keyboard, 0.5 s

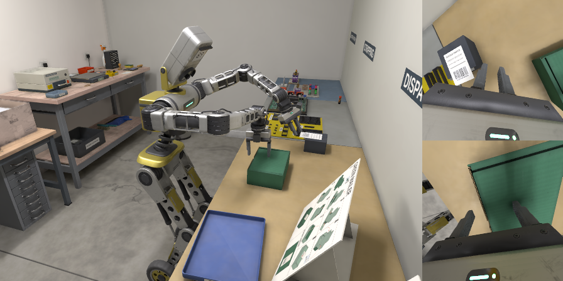R 219 636 1225, 7 100 -3, 93 -7 -37, 85. L 435 580 1356, 46 87 -19, -81 32 -50, 24. Base. Camera 1538, -1 42 91, 100 2 0

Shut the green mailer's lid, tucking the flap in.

R> x1 L> a2 f14 w60 i10 e15 l24
